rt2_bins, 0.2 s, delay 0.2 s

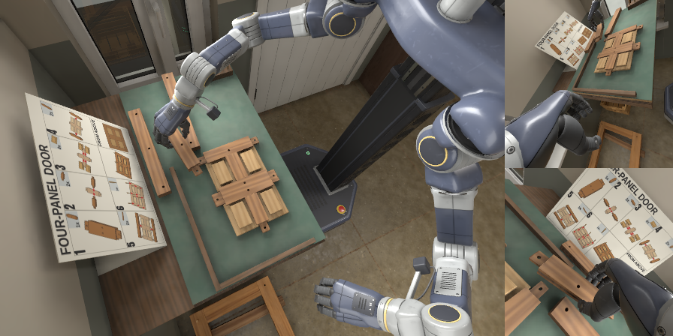R 594 -176 85, 0 0 -100, 97 23 0, 34, tips 16 23 124, 21 72 125, 4 72 125, -12 71 122, -28 69 109. L 388 386 143, -1 0 -100, -71 70 1, 46, tips 15 -16 124, 21 -77 126, 4 -77 126, -13 -78 122, -28 -80 109. Base. Camera 609 259 825, -23 -32 -92, -90 42 8

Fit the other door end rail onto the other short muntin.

0 117 163 130 128 128 160 204 128 128 128 128 128 128 128 128 128 128 128 128 128 128 128 128 128 128 128 128 128 133 128 128 128 128 128 128 128 128 128 128 128 128 128 128 128 128 128 128
